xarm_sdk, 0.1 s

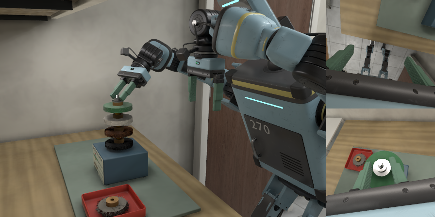R 587 -240 299, 71 29 -64, 37 -93 0, 38. L 432 49 325, 0 0 -100, 0 -100 0, 110. Base. Camera 876 700 507, -43 -87 -25, -90 44 1
right.set_servo_cartesian([587.0, -240.1, 298.8, 179.8, -50.3, 22.1])
right.set_gripper_position(296)
left.set_servo_cartesian([431.8, 49.0, 325.4, -180.0, 0.0, 0.0])
left.set_gripper_position(850)
base.move(0.0, 0.0, 0.0)

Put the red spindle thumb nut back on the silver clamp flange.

right.set_servo_cartesian([581.7, -241.9, 303.8, 179.8, -50.2, 22.1])
left.set_servo_cartesian([432.1, 48.8, 325.4, -180.0, 0.0, 0.0])
